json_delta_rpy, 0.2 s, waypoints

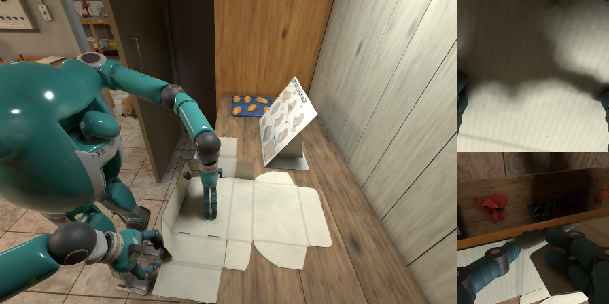R 405 -273 34, 36 35 -87, -12 94 33, 23, tips 0 -21 145, 12 20 147, -12 19 146. L 509 -50 16, 0 -1 -100, -20 98 -1, 126, tips 0 77 144, 12 -74 147, -12 -74 147. Base. Camera 614 -509 599, -8 78 -62, 99 11 2

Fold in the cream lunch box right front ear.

{"right": {"position": {"x": 23.6, "y": 25.2, "z": 7.3}, "rotation": {"roll": -2.3, "pitch": 7.2, "yaw": -0.9}, "thumb": {"thumb_x": 0.0, "thumb_y": 0.2, "thumb_z": 0.2}, "index": {"index_x": 0.0, "index_y": 0.1, "index_z": 0.2}, "middle": {"middle_x": 0.0, "middle_y": 1.0, "middle_z": 0.5}}, "left": {"position": {"x": -0.9, "y": 1.0, "z": -11.5}, "rotation": {"roll": 0.1, "pitch": 0.5, "yaw": -0.1}, "grip": 0.95, "thumb": {"thumb_x": 0.0, "thumb_y": -5.9, "thumb_z": 3.1}, "index": {"index_x": 0.0, "index_y": 0.5, "index_z": -0.5}, "middle": {"middle_x": 0.0, "middle_y": 0.6, "middle_z": -0.4}}, "base": {"forward": 0.1, "left": 0.4, "turn_left": 0.0}}
